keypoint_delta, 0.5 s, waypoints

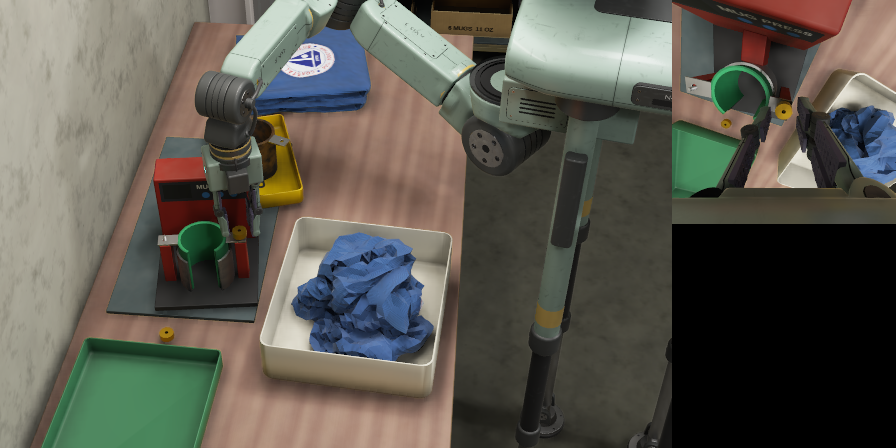R -181 1214 1311, 0 100 0, 96 0 27, 33. Base. Camera 1354, -1 68 73, 100 2 0

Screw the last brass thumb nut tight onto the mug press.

R486479487510500474491500524
